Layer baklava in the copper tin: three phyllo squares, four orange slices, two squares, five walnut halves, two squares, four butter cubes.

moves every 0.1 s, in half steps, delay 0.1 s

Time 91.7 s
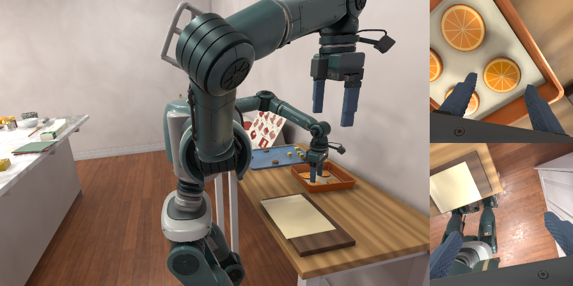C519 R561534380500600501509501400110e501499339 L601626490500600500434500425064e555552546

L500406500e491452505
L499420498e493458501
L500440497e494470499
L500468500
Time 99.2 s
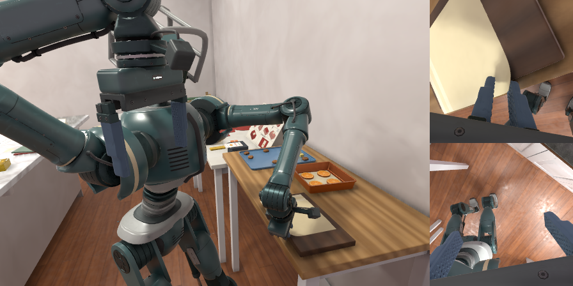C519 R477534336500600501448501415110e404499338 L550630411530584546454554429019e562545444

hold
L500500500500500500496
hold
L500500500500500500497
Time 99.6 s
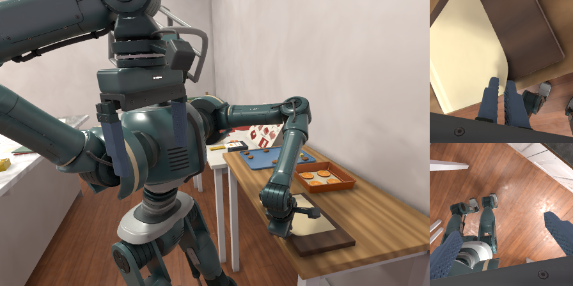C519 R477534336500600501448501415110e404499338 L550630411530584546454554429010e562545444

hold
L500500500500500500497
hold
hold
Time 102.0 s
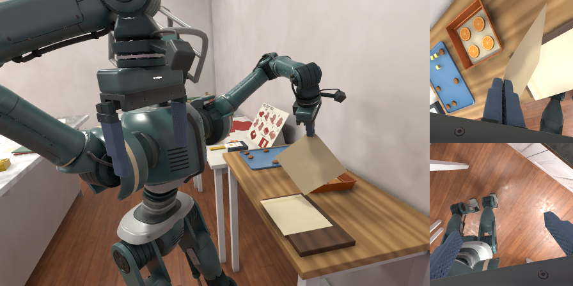C519 R477534336500600501448501415110e404499338 L577565451524590536449544426002e553512503

L564500587498502501500e487540574
L564500587498502501500e486544567
L563498590500502500500
L563500590500502500500
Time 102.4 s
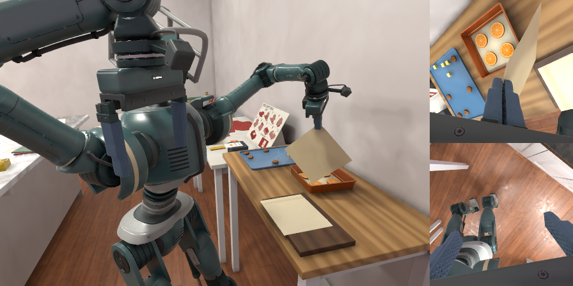C519 R477534336500600501448501415110e404499338 L591565470524591534448542426002e551522519

L563500590498502501500
L563498590498502501500
L563498590500502500500
L564498587500502500500
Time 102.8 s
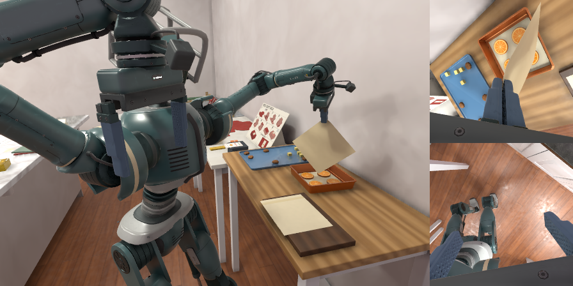C519 R477534336500600501448501415110e404499338 L604565489523592532446540426002e548531529

L564500587500504500500
L565498589
L563498590498502501500
L561498587
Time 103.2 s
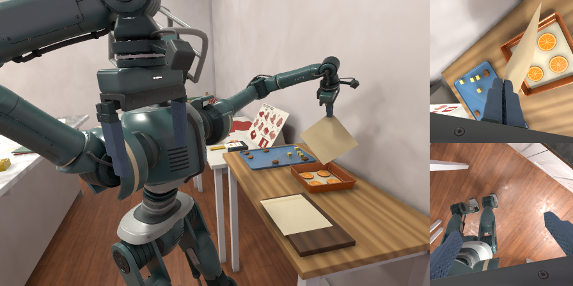C519 R477534336500600501448501415110e404499338 L618565508523592531444539426002e547536533

L554498575499502498500
L543498558
L526498533
hold
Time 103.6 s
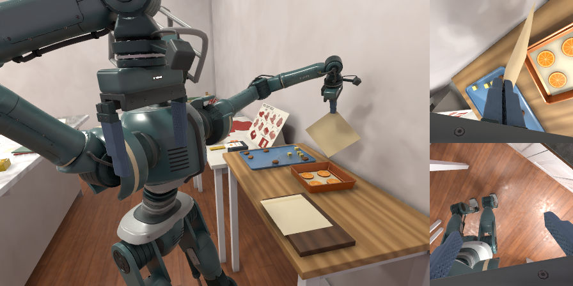C519 R477534336500600501448501415110e404499338 L628565523523593530444537426002e548537532

hold
hold
hold
hold
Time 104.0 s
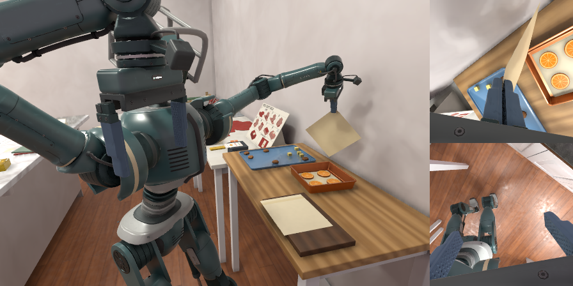C519 R477534336500600501448501415110e404499338 L629565524523593530444538427002e548537531

hold
hold
hold
hold
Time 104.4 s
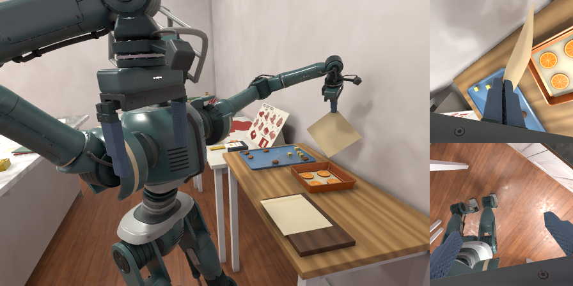C519 R477534336500600501448501415110e404499338 L629565523523593530444538427002e548537531

hold
hold
hold
hold
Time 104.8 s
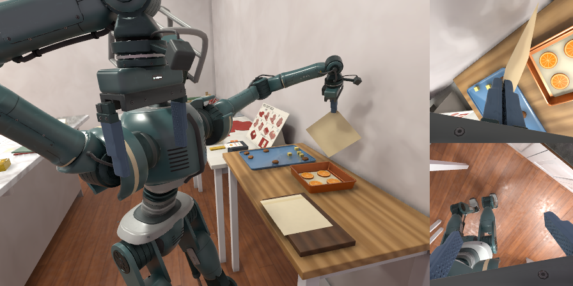C519 R477534336500600501448501415110e404499338 L629565523523593530444538427002e548537531

hold
hold
hold
hold
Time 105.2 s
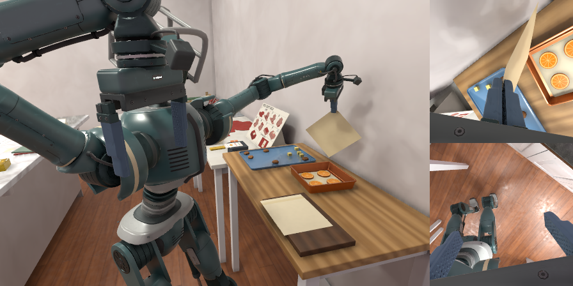C519 R477534336500600501448501415110e404499338 L629565523523593530444538427002e548537531

hold
hold
hold
hold
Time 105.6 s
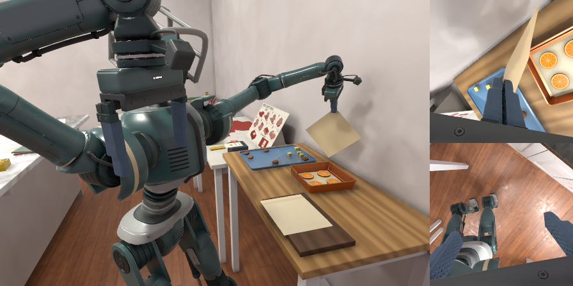C519 R477534336500600501448501415110e404499338 L629565523523593530444538427002e548537531

hold
L497528500502500499500
L490558497505500496500
L478572482505500496500
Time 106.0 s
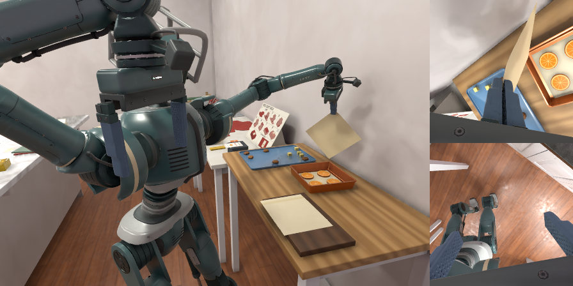C519 R477534336500600501448501415110e404499338 L628568523524592531444539427002e548538532

L465572462503500498500
L459570448503500498500
L458568447
L458568447502500499500
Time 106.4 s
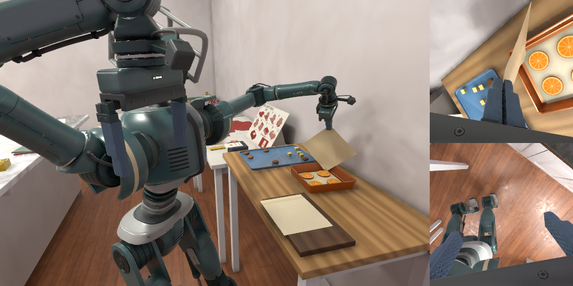C519 R477534336500600501448501415110e404499338 L621584515527590534445543428002e545546537

L458568447
L458568447502500499500
L459566448502502499500e508514497
L462564451e509512493
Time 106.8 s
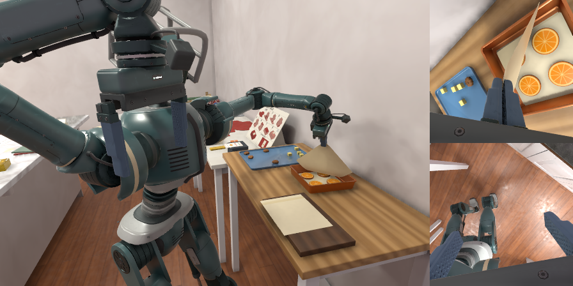C519 R477534336500600501448501415110e404499338 L612598504528589536446545429002e544549538

L465560456502500499500e513506490
L467556458e518504484
L468556459e518504484
L472554461
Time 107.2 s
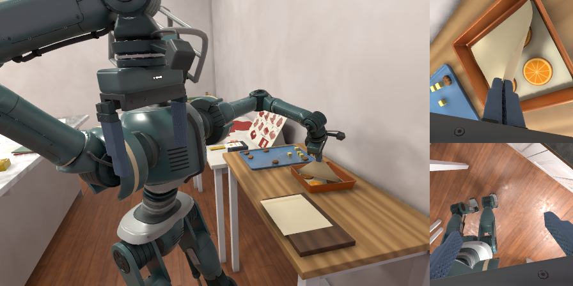C519 R477534336500600501448501415110e404499338 L604611494528589537446547430002e547551536

L473552465500500500500
L478548472
L483544478
L486540483e513512487
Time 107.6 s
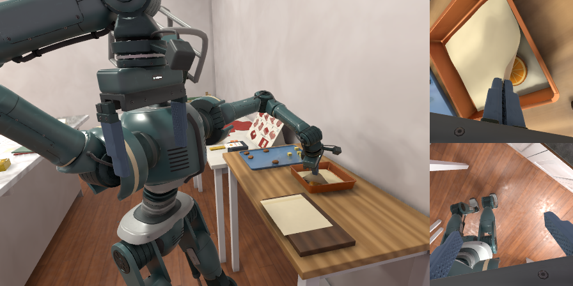C519 R477534336500600501448501415110e404499338 L599622487529588537446547430002e551551532

L488536484e511514489
L493524491
L498508497
hold
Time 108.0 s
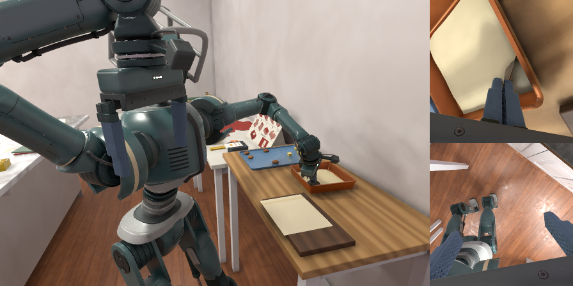C519 R477534336500600501448501415110e404499338 L597629484528588537446547430002e554553529

hold
hold
L500500500500500500512
hold
hold
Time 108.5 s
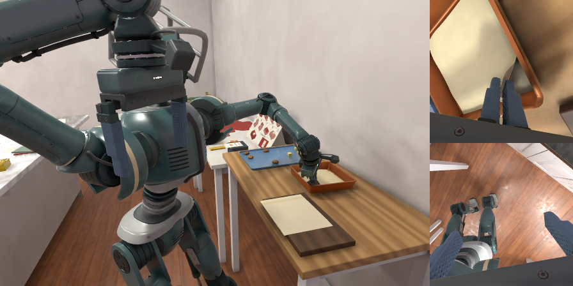C519 R477534336500600501448501415110e404499338 L597628484528588537446547430010e554553529

hold
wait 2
L494476492
L488452481500500500520
L479438471
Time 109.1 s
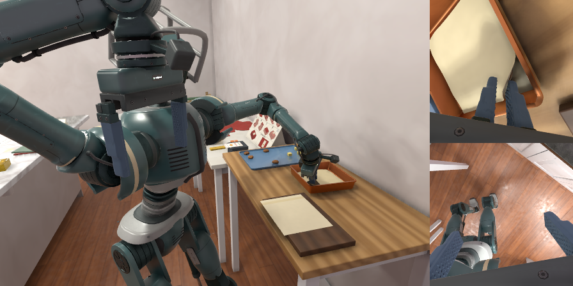C519 R477534336500600501448501415110e404499338 L597627484528588537446547430014e553553529

L471440457502500499500
L458462437502498499500
L447484420502496499500e542480437
L441498412503496500500e548480419
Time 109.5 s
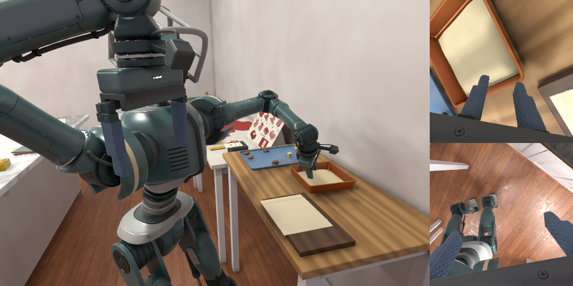C519 R477534336500600501448501415110e404499338 L590615475529588537447547430034e556550525

L441498412e545484408
L438500412502498499500
L439498413503496498500
L441498412
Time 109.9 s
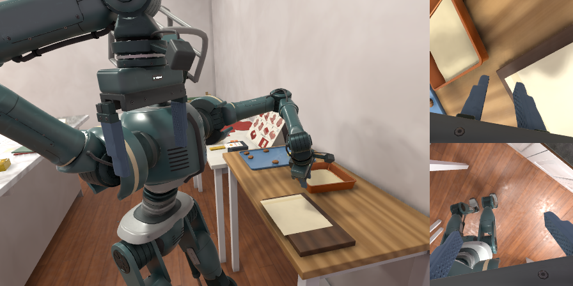C519 R477534336500600501448501415110e404499338 L577614456529587540449549430034e566547506

L442498411502498499500e518484387
L441500412502498499500e507474380
L441498412502496499500e496466378
L441498412e487474383
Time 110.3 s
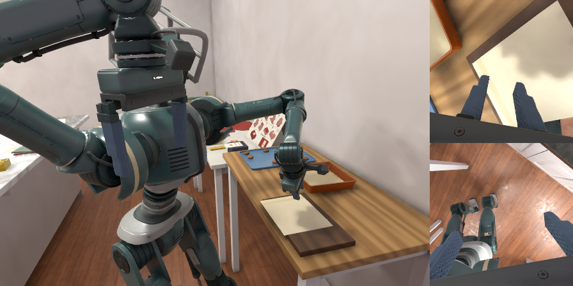C519 R477534336500600500448501415110e404499338 L565614437530586542451552430034e570544482

L442498413502498499500e481488392
L441498412502498499500e474502393
L440500415502496499500e461488393
L444510419e456494399
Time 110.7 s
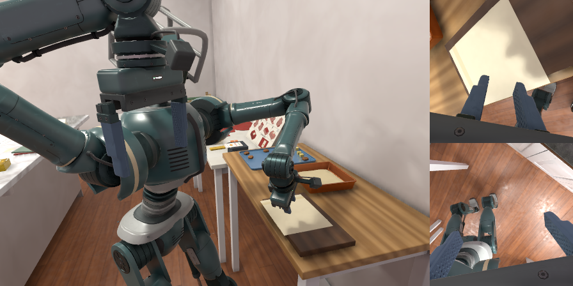C519 R477534336500600501448501415110e404499338 L552614418530585544453553430034e566541457

L454524432502498499500e462512420
L479540471
L504548505
L511532514
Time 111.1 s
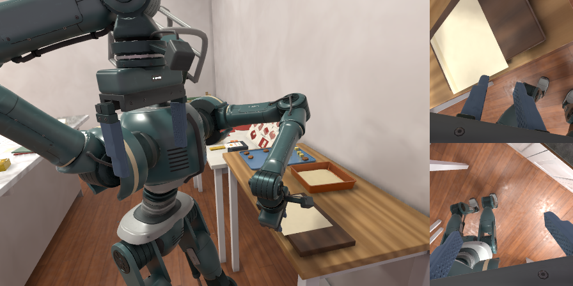C519 R477534335500600501448501415110e404499338 L542618405529584546455555430034e559542440

hold
hold
L500500500
L501504502
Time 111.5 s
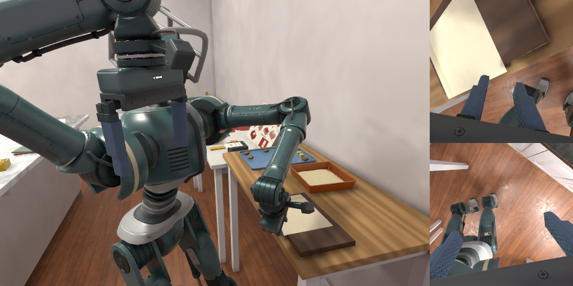C519 R477534336500600501448501415110e404499338 L544622406529584546455555430034e560545441

L506518511
L513534520
L513540523
L513536520
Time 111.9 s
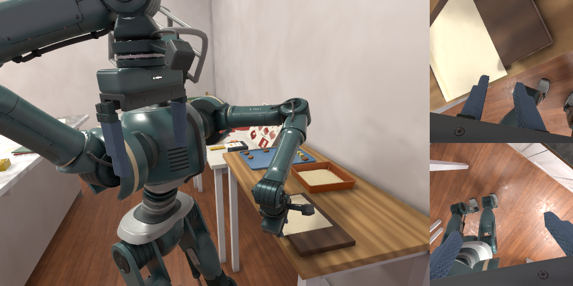C519 R477534336500600501448501415110e404499338 L545626408529584546455554429034e561546442

L511532517
L511530517
L508518514
L506504511
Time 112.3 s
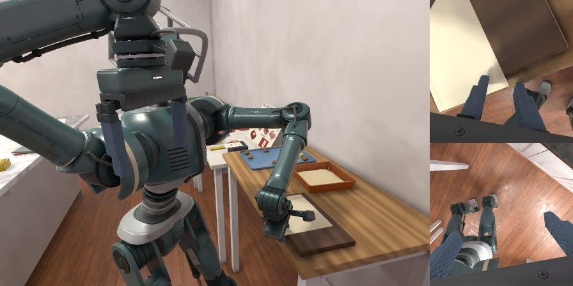C519 R477534336500600501448501415110e404499338 L548634412529584546455554430034e563550445

L505492506
L502482503
L501478502
L502480503
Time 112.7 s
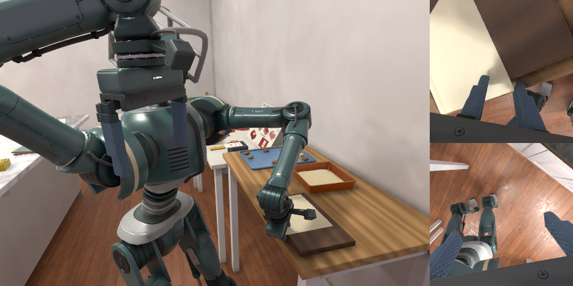C519 R477534336500600501448501415110e404499338 L549633414529584546454554429034e563549446

L502488503
hold
hold
L500500500500500500495
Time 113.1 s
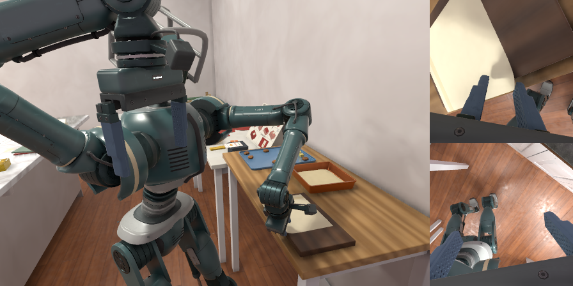C519 R477534336500600501448501415110e404499338 L549630415529584546454554429034e564547448

hold
hold
L500500500500500500495
hold
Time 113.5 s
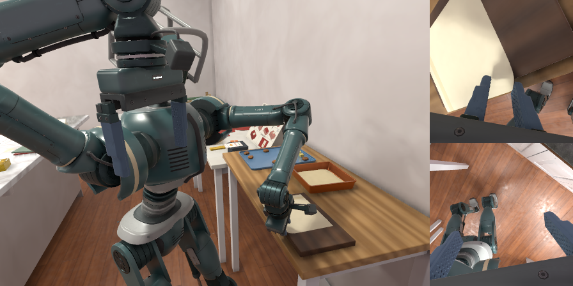C519 R477534336500600501448501415110e404499338 L549630415529584546454554429025e564547448

L500500500500500500495
hold
L500500500500500500495
hold
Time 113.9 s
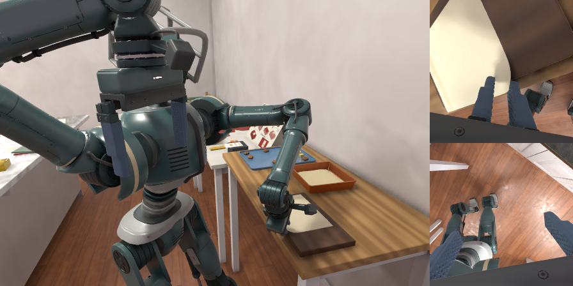C519 R477534336500600501448501415110e404499338 L549630415529584546454554429015e564547448

L500500500500500500496
hold
L500500500500500500497
hold
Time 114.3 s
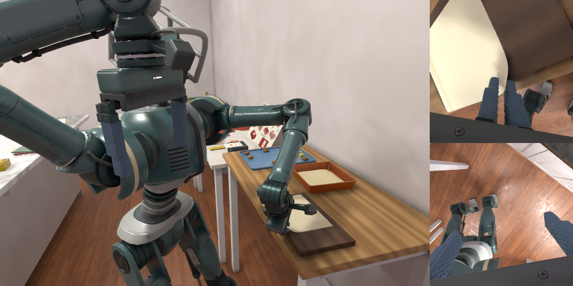C519 R477534336500600501448501415110e404499338 L549630415529584546454554429006e564547448

L500500500500500500497
hold
hold
L506472511500500500505
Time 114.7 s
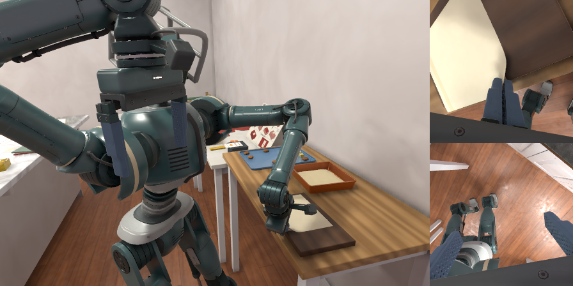C519 R477534336500600501448501415110e404499338 L549630415529584546454554429002e564547448

L515444522
L521426529
L520424532
L519420531
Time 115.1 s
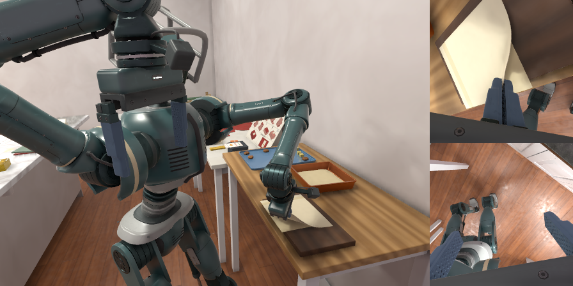C519 R477534336500600501448501415110e404499338 L552618419529584545454554429002e565541454

L519416528
L515410522498500501500e493442549
L510404515497500502500e479424542
L506398508497498502500e473422537
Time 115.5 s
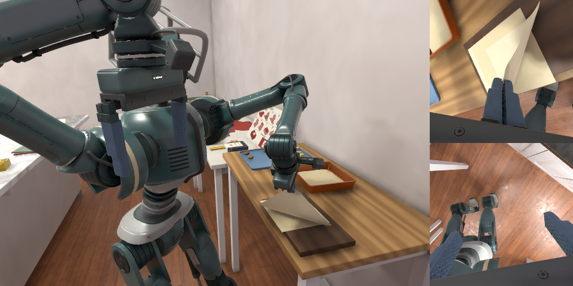C519 R477534336500600501448501415110e404499338 L556599425529585544454553429002e565530466

L502394503495498504500e465424533
L504394502495500504500e463432537
L510398510495500504500e461436544
L524414534495500504500e471458564
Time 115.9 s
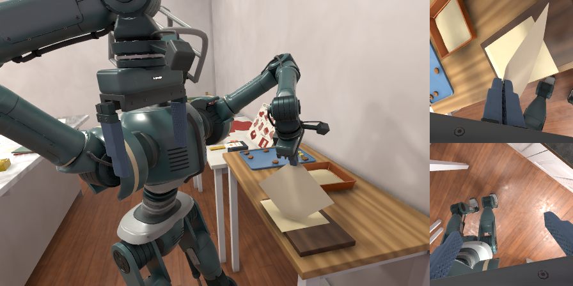C519 R477534336500600501448501415110e404499338 L556577426527587541453549427002e558513474

L543434558495502504500e477474584
L555466576497502502500e485490594
L561486584498502501500e493510595
L564498587498502501500e499530592
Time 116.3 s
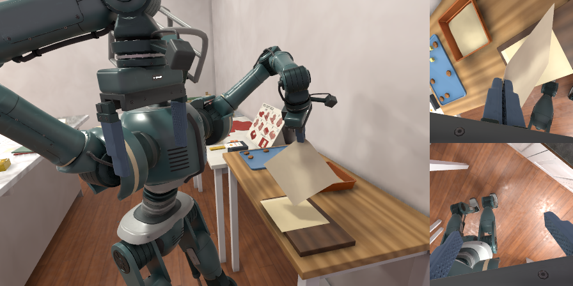C519 R477534336500600501448501415110e404499338 L566565439525589538451545426002e553507490

L565502589498502501500e497540589
L565500589e494542583
L564500587500502500500e492544577
L564500587498504501500e493554572
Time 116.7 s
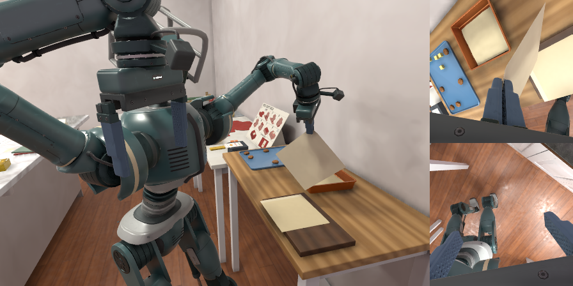C519 R477534336500600501448501415110e404499338 L580565458524590536449543426002e552515510

L565500586
L565500589
L564500587500502500500
L564498587498502501500
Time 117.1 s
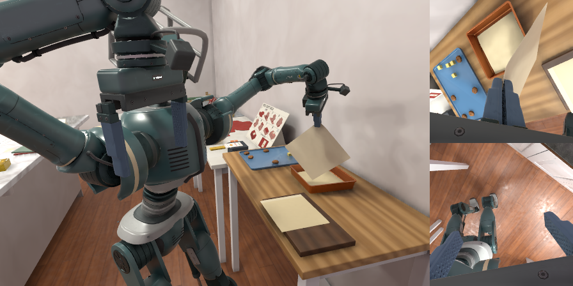C519 R477534336500600501448501415110e404499338 L593565477524591534447542426002e550526524

L564498587498502501500
L564498587
L565500586499502498500
L565500586499504498500
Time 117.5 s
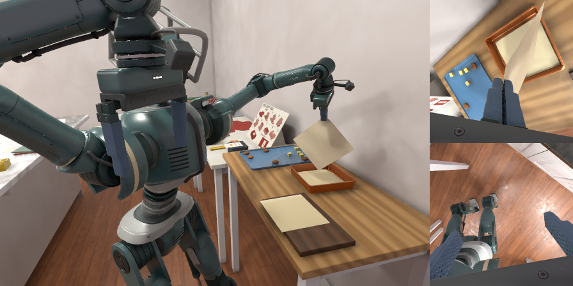C519 R477534336500600501448501415110e404499338 L607565496523592532446540426002e547534532

L565498589498504501500
L565496589
L564498584
L554498572500502500500
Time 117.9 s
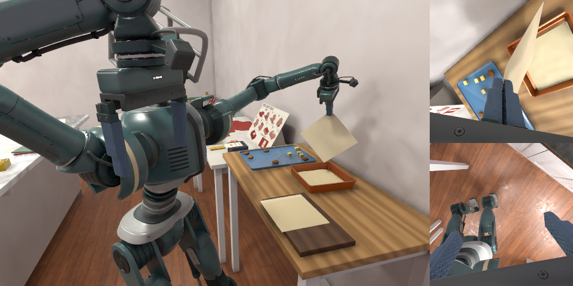C519 R477534336500600501448501415110e404499338 L620565515522593530444538426002e546538534

L545496557
L526496530
hold
L502498499
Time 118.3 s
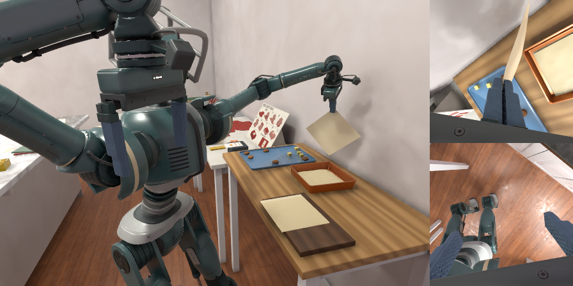C519 R477534336500600501448501415110e404499338 L628565525522593530443537427002e548537532

hold
hold
hold
hold
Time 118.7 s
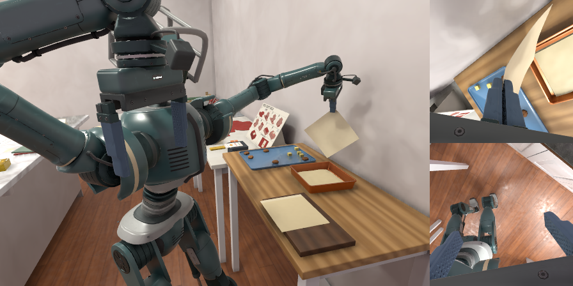C519 R477534336500600501448501415110e404499338 L628564525523593530443538427002e548537532

hold
hold
hold
hold
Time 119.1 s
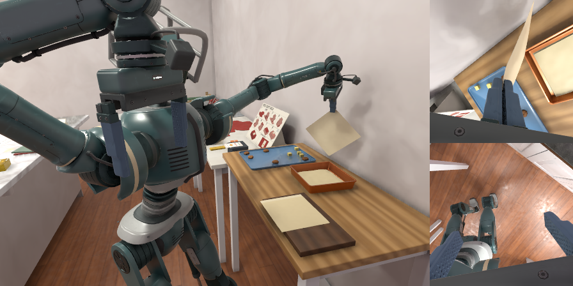C519 R477534336500600501448501415110e404499338 L628564525523593530443538427002e548537532

hold
hold
hold
hold
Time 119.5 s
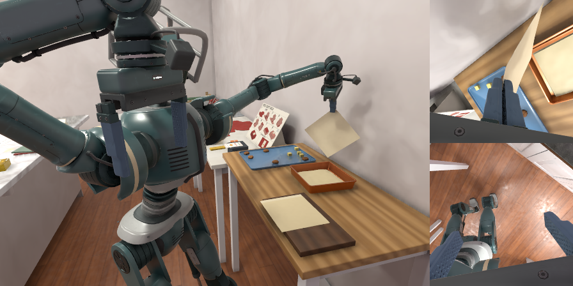C519 R477534336500600501448501415110e404499338 L628564525523593530443538427002e548537532

hold
hold
hold
hold
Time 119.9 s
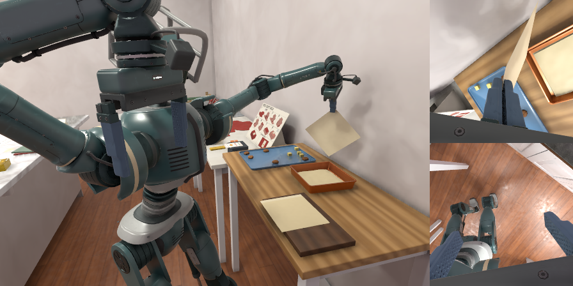C519 R477534336500600501448501415110e404499338 L628564525523593530443538427002e548537532

hold
hold
hold
hold
